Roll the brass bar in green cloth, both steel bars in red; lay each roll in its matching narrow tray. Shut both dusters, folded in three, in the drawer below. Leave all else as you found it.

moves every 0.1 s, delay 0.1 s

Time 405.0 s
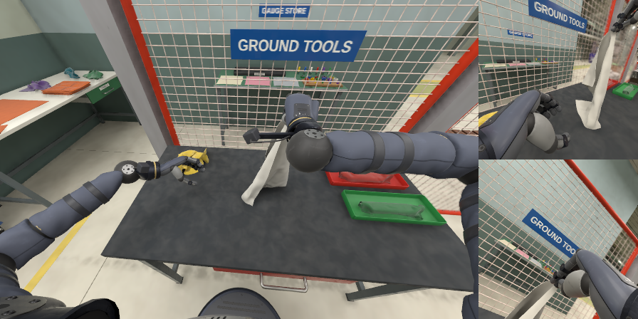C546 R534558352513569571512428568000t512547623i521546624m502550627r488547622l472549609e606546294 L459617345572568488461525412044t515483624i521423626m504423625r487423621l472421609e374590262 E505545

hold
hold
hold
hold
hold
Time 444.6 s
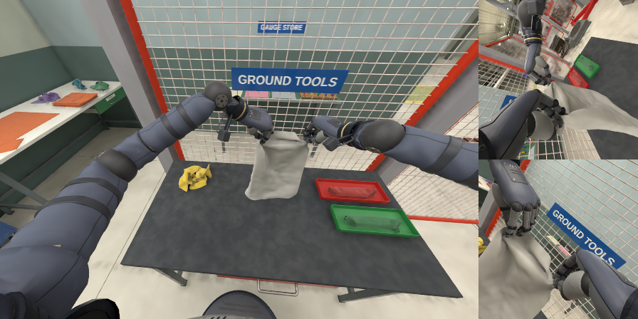C546 R559584359487591539471459587000t513546622i518556625m504554625r487550622l472551609e630548263 L517584362514591539401511510000t516450620i529448625m505444627r488452622l473450609e422572315 E505545

hold
hold
hold
hold
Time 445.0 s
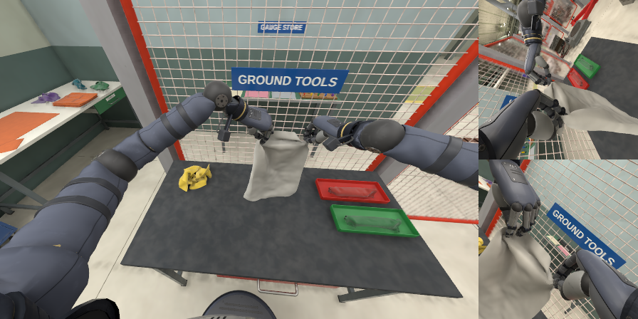C546 R559584359487591539471459587000t513546622i518556625m504554625r487550622l472551609e630548263 L517584362514591539401511510000t516450620i529448625m505444627r488452622l473450609e422572315 E505545

hold
hold
hold
hold
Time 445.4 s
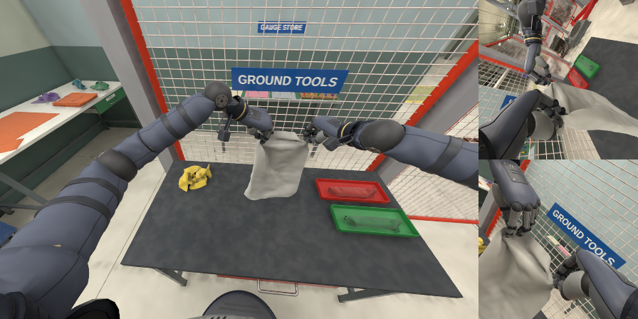C546 R559584359487591539471459587000t513546622i518556625m504554625r487550622l472551609e630548263 L517584362514591539401511510000t516450620i529448625m505444627r488452622l473450609e422572315 E505545

hold
hold
hold
hold
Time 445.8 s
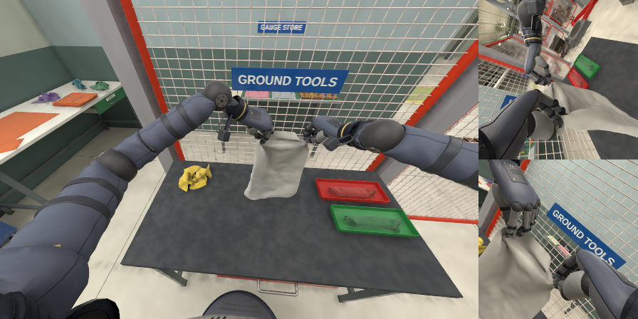C546 R559584359487591539471459587000t513546622i518556625m504554625r487550622l472551609e630548263 L517584362514591539401511510000t516450620i529448625m505444627r488452622l473450609e422572315 E505545

hold
hold
hold
hold
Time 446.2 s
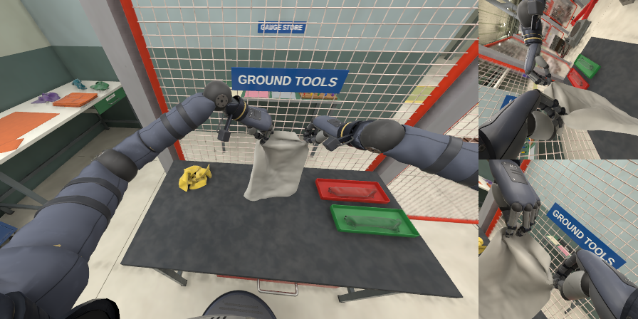C546 R559584359487591539471459587000t513546622i518556625m504554625r487550622l472551609e630548263 L517584362514591539401511510000t516450620i529448625m505444627r488452622l473450609e422572315 E505545

hold
hold
hold
hold
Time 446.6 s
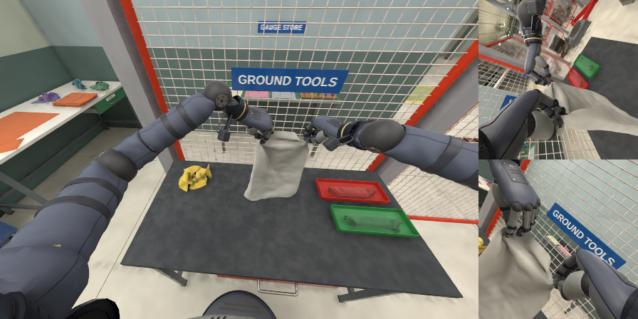C546 R559584359487591539471459587000t513546622i518556625m504554625r487550622l472551609e630548263 L517584362514591539401511510000t516450620i529448625m505444627r488452622l473450609e422572315 E505545

hold
hold
hold
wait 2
R501500510 L500501509501500500500
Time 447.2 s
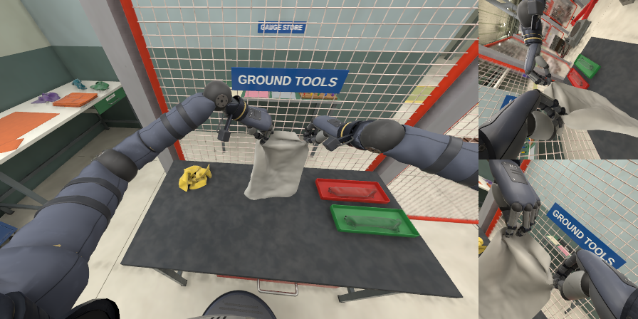C546 R559584359487591539471459587000t513546622i518556625m504554625r487550622l472551609e630548263 L517584362514591539401511510000t516450620i529448625m505444627r488452622l473450609e422572315 E505545

R502501520 L501502519
R502503527 L502503527
R502505530500499500500 L502504529501500500500
R502506528 L502505527
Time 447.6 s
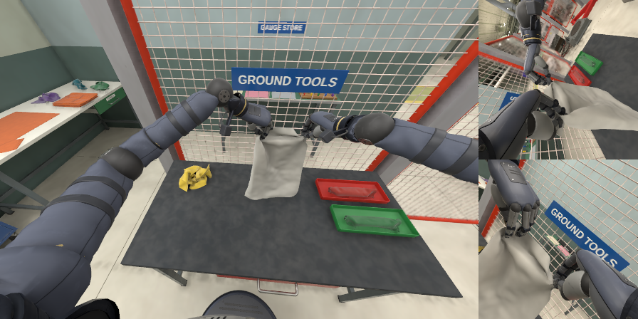C546 R559585368487591538471460587000t513546622i518556625m504554625r487550622l472551609e628548268 L518585371514591540401511510000t516450620i529448625m505444627r488452622l473450609e425571316 E505545

R502506523500499500500 L501506523
R502507520e490498515 L501508521
R502509519 L501510519501500500500
R501511518501499500500 L501511517
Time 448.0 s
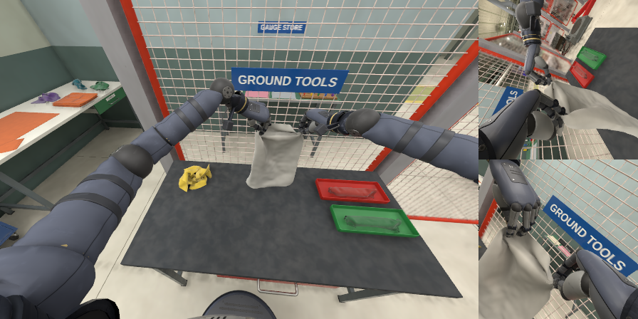C546 R560589380487592538469460586000t513546622i518556625m504554625r487550622l472551609e622549277 L519590382514590541401511510000t516450620i529448625m505444627r488452622l473450609e433571318 E505545

R501513514 L500513514
R501512507 L500513507
R501511499500500500500 L500512499500500500500
R499511492499500499500 L499511492499500500500
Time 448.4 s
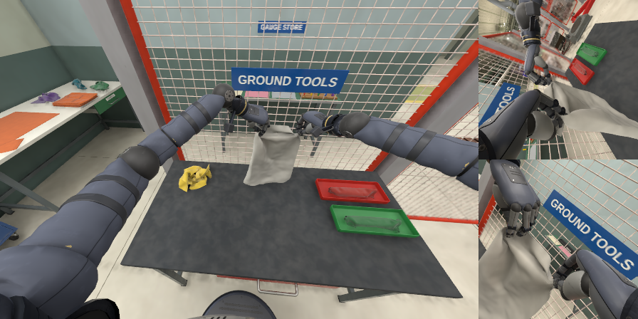C546 R560595383486592538468460586000t513546622i518556625m504554625r487550622l472551609e621551278 L519596386514590541401511510000t516450620i529448625m505444627r488452622l473450609e435573317 E505545

R499511487 L498511487
R499512485499500500500 L498512485499500501500
R499513484498499500500 L499513484498501501500
R499513483498499499500 L499513483497501501500
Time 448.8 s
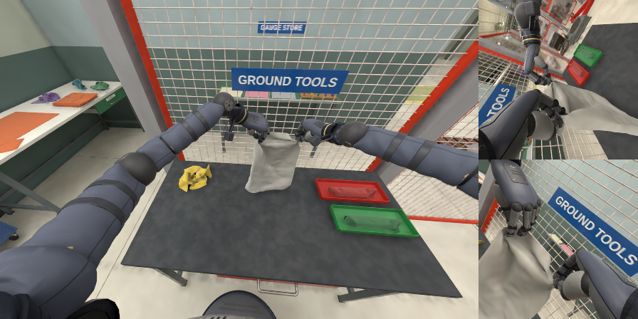C546 R560600378487592536468461586000t513546622i518556625m504554625r487550622l472551609e622553277 L518600381513591539401510510000t516450620i529448625m505444627r488452622l473450609e432576316 E505545

R499513482498499499500 L499512483497500501500
R499512481498499499500 L499512481497500501500
R499512480498499499500 L498513479497500501500
R498513479497499499500e506501491 L498513479497501501500e489507495
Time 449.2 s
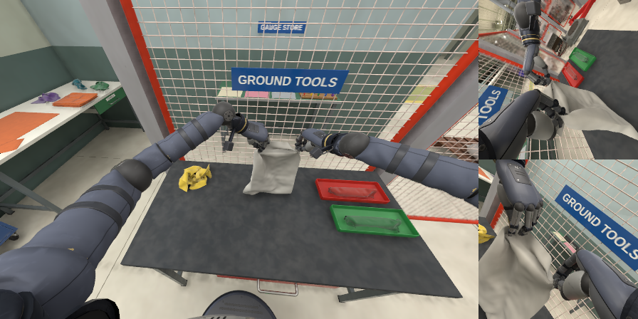C546 R559607369487594533466465587000t513546622i518556625m504554625r487550622l472551609e626556271 L518607371512593535401509510000t516450620i529448625m505444627r488452622l473450609e427581313 E505545

R498514478497499499500e506501490 L498514479497501501500e489506495
R498515479497498499500e505503491 L498514479497500501500
R499516479497498499500e505505490 L499516478496500501500
R499517478497498499500e505504490 L498517478496500501500
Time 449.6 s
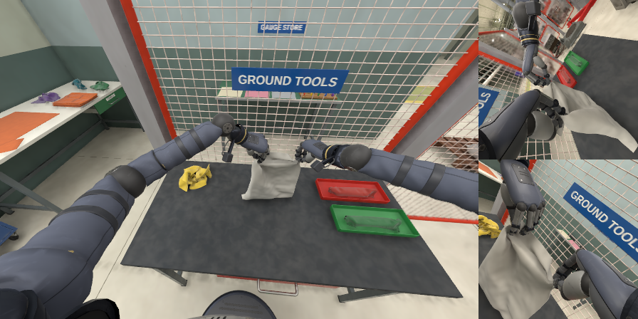C546 R559612360488595529464469588000t513546622i518556625m504554625r487550622l472551609e627557268 L517612363511594531401508510000t516450620i529448625m505444627r488452622l473450609e424583312 E505545

R498518477497498498500 L498518477496501501500
R498519476497498498500 L498519476496501501500
R498519476496498499500 L498519477497500501500
R498520476496498499500 L498520477497500501500
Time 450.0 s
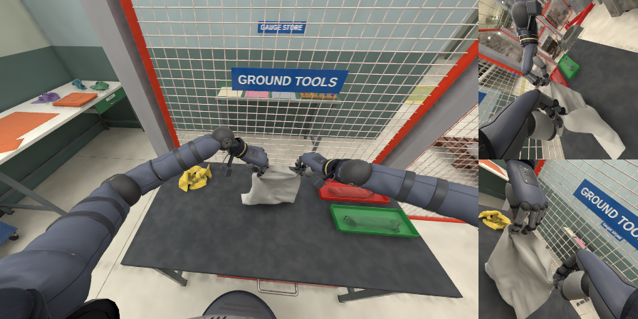C546 R558622348489597524460474588000t513546622i518556625m504554625r487550622l472551609e630560263 L516622351510596525401507510000t516450620i529448625m505444627r488452622l473450609e420589307 E505545

R498520477496497498500 L499520477496501501500
R499520478496497498500 L499520477496501501500
R499520478497498498500 L498519478496500501500
R498519478497498498500 L498519479496500501500
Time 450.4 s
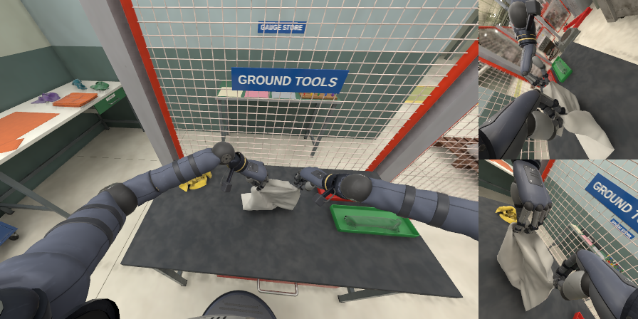C546 R557631338491598518456480588000t513546622i518556625m504554625r487550622l472551609e631563259 L516631341509598520401507510000t516450620i529448625m505444627r488452622l473450609e417594303 E505545

R498519479497498498500 L498519479496500501500
R499519480496498498500 L498519479496500501500
R499519480496498498500 L498519480497501502500
R498519480497497499500 L499519480497501502500
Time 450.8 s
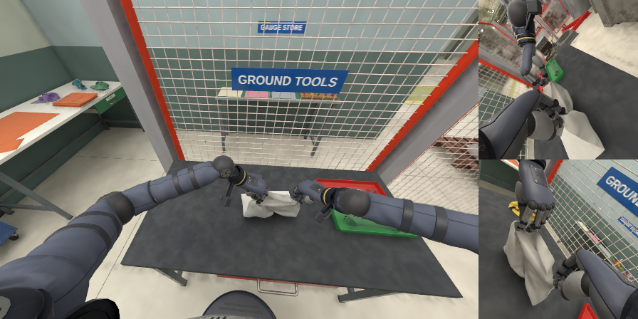C546 R557638330494599513453485587000t513546622i518556625m504554625r487550622l472551609e632565257 L515638332507599515401506510000t516450620i529448625m505444627r488452622l473450609e416598301 E505545

R498519480497497499500e500504497 L499520480496500501500
R499519481497498498500e500504498 L499519481496500501500m500514493
R499519482497498498500e499505499 L499518482497500501500
R499516485497498498500 L499515485497500501500
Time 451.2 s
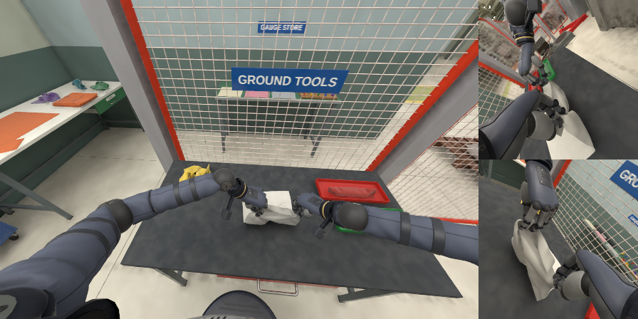C546 R556648320496600508449491586000t513546622i518556625m504555625r487550622l472551609e632567255 L515648323505599509401504510000t515450620i529448625m504444627r488452622l473450609e415603296 E505545

R499511489 L499511489t504479488
R499506494 L499506494499501501500
R500502498499500500500 L499502498
hold
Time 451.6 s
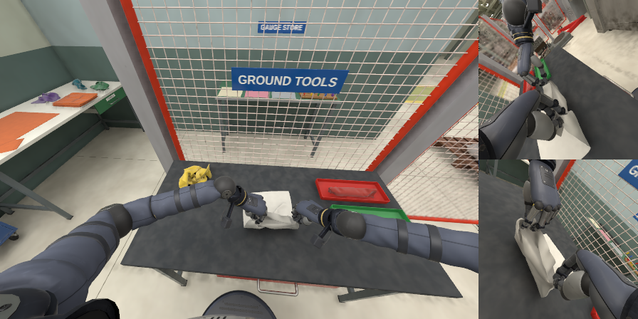C546 R556651317496600506449493585000t513546622i518556625m504555625r487550622l472551609e632569255 L514651319504600507401503510000t515450620i529448625m504444627r488452622l473450609e414604295 E505545

hold
hold
hold
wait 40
R501504496500499499500 L501504494499499500500
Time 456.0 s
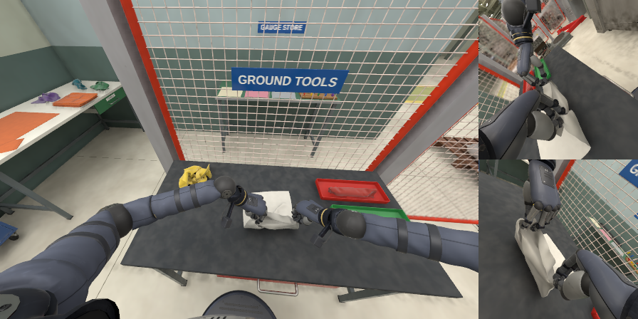C546 R556651317496600506449493585000t513547622i518556625m504555625r487550622l472551609e632569255 L514651319504600507401503511000t515450620i529448625m504444627r488452622l473450609e414604295 E505545

R502508491499498499500 L502508489499498500500
R503511488 L502511485499498500500
R504513488499498499500 L503513483499497500500
R504513488499498499500 L503513483499497500500
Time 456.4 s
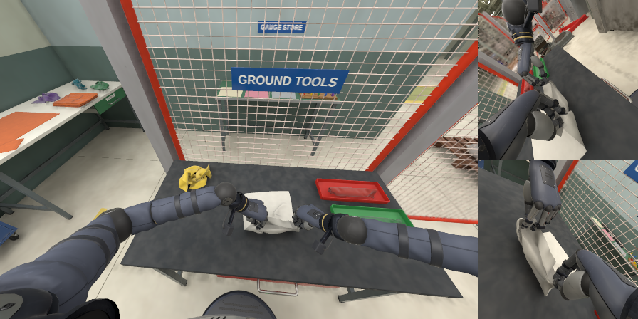C546 R557656312497600504446495584000t513547622i518556625m504555625r487550622l472551609e632570253 L516656314504600505400504507000t515450620i529448625m504444627r488452622l473450609e414607291 E505545

R504513489499498499500 L503513485498497500500
R504513491499498499500 L503513487
R504512492499497500500 L504512488499498500500
R504511493499497500500 L503511489500497500500
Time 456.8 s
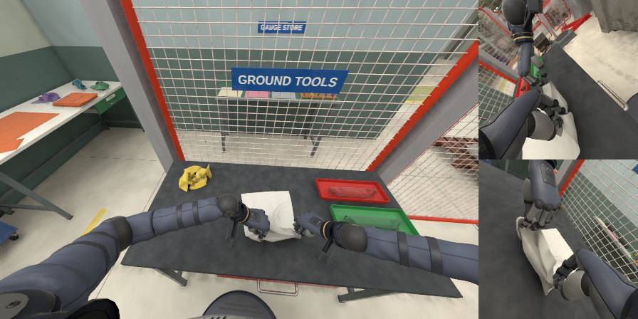C546 R558661308498600503444496582000t513547622i518556625m504555625r487550622l472551609e632571252 L517661308504600504400504503000t515450620i529448625m504444627r488452622l473450609e415610288 E505545

R504511494500498500500 L503511490500497500500
R503511498 L503511495
R502511502500499500500 L501512501
R501512507 L501513507
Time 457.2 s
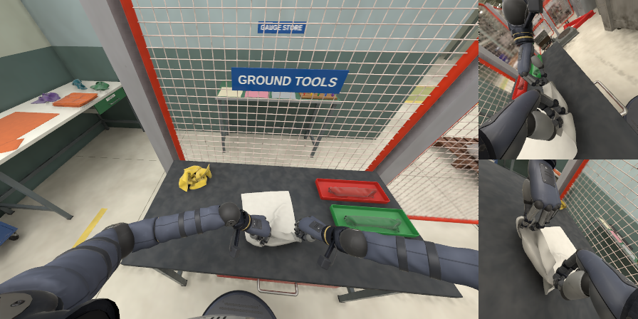C546 R560667307498600503441496581000t513547622i518556625m504555625r487550622l472551609e632573252 L518667305504600503400504500000t515450620i529448625m504444627r488452622l473450609e416614285 E505545

R501513510 L501512510
R501512511 L500511511
R501510511 L500510511
R500509511 L500510511499500500500
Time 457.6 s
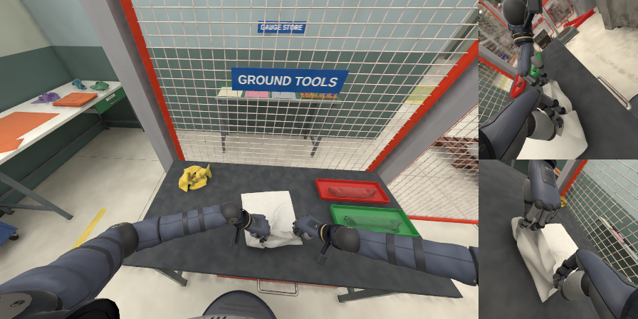C546 R560671311498600503441497581000t513547622i518556625m504555625r487550622l472551609e630576254 L519671309504600503400504500000t515450620i529448625m504444627r488452622l473450609e418614285 E505545

R500509511 L499510512
R500509511 L499509512
R500509511 L499508511499500500500
R500509510 L499509510
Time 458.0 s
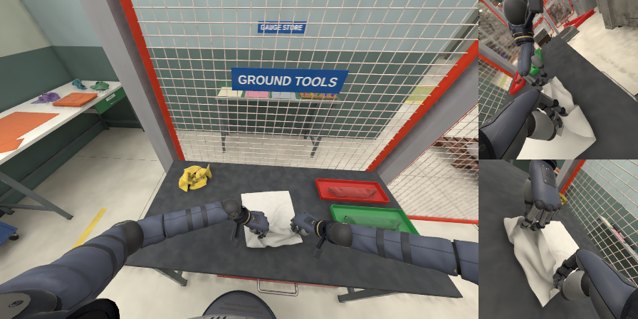C546 R560676316498600503441497581000t513547622i518556625m504555625r487550622l472551609e627578258 L519676314504600502400504500000t515450620i529448625m504444627r488452622l473450609e420614287 E505545

R500508509 L500509509
R500508508 L500508508499500500500
R501508508 L500507507
R500506506 L500506506
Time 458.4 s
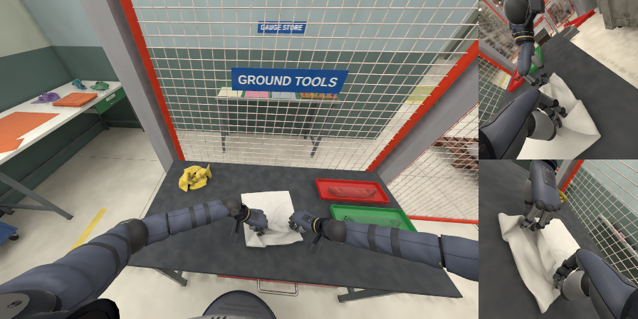C546 R560679320498600503441496581000t513547622i518556625m504555625r487550622l472551609e625581262 L519680318504600500400504500000t515450620i529448625m504444627r488452622l473450609e423614288 E505545

R500504504 L500504505
R500502502
hold
hold
L499501500
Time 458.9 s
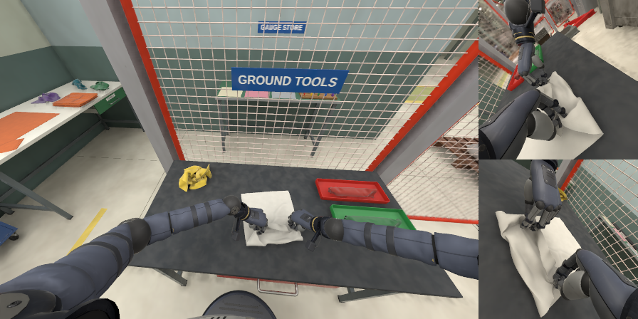C546 R560681322498600503441496581000t513547622i518556625m504555625r487550622l472551609e624582263 L519681320504600500400504500000t515450620i529448625m504444627r488452622l473450609e424614289 E505545

hold
hold
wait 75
R500502500500502499500 L500502500500501500500
R500504500499504499500e498503501 L500504500500502500500
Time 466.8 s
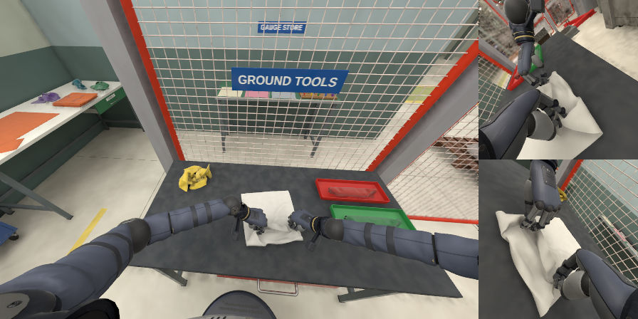C546 R560681322498600503441497581000t513547621i518556625m504555626r487550622l472551609e624583263 L519681320504600500400504500000t515450620i529448625m504444627r488452622l473450609e424614289 E505545

R500505500499504499500e498504501 L500504500500502500500
R501505501499504499500e498505499 L500504500500502500500
Re499503499 L499503500
R500501499500501500500
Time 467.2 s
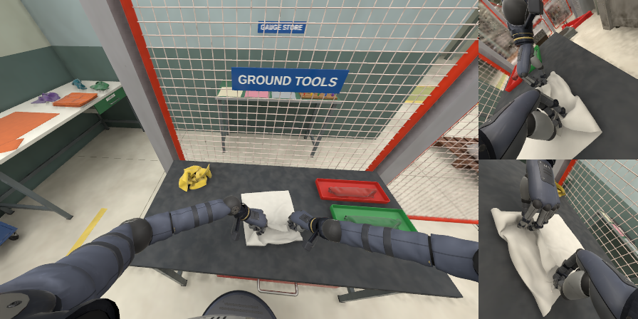C546 R560683322499600501446499584000t513547621i518556625m504555626r487550622l472551609e623584263 L519683320504600500400504503000t515450620i529448625m504444627r488452622l473450609e425614289 E505545

hold
hold
hold
R500500502500503500500 L498502500499502501500m501513494
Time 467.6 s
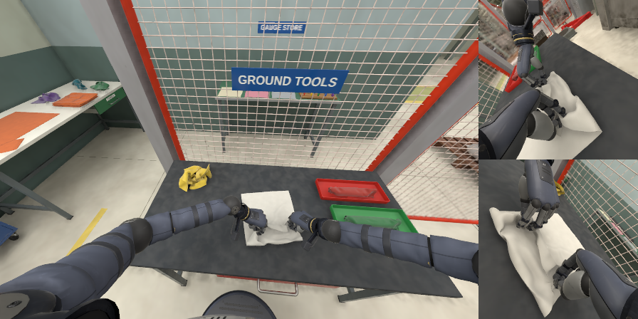C546 R560683322499600501447498585000t513547621i518556625m504555626r487550622l472551609e623584263 L519683320504600500400504503000t515450620i529448625m504444627r488452622l473450609e425614289 E505545

R501500503500505500500t504514493i502487495m500497497r500505500l499505501 L497502501499503501500t502492496i492507497m500504497r499491502l498493501
R501501503500506500500t503492500i502504499m500508499r500513500l499515501 L496502501500504500500t500518504i493489501m500489499r499481502l497480502
R500501503500506500500t502477503i503514500m500515500r500518500l499518500 L496502501500504500500t500536505i494473501m500477499r499469501l498471501
R499500503500506500500t501473503i502516499m501516500r500520500l501518499 L496501501500504501500t502541505i497473500m500478499r500473499l501473499
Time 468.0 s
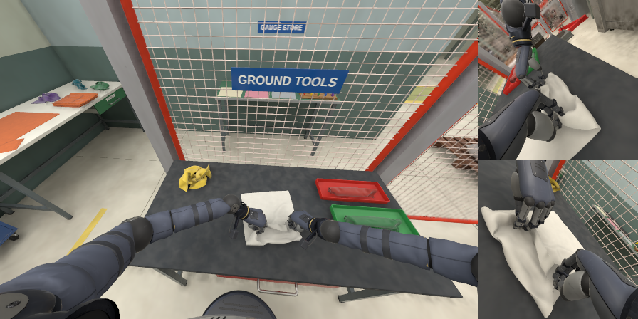C546 R561683323499600501454499589005t515540622i520560625m504562625r487560622l471564610e622586261 L518683320504600500400504508012t515463623i523438626m504435626r487435624l470433612e425613290 E505545

R499499502500506500500r500512500 L497500501500504500500i498479499r501483498
R499500502500506500500t500491501i500505500m500505500 L498500501500504500500t500511499i499492499m500492499r501493498l502492498
R499500502500505500500t500497500m500501500 L497500501500504500500
R499500502500505500500t500501500 L497500501500504500500m500498500
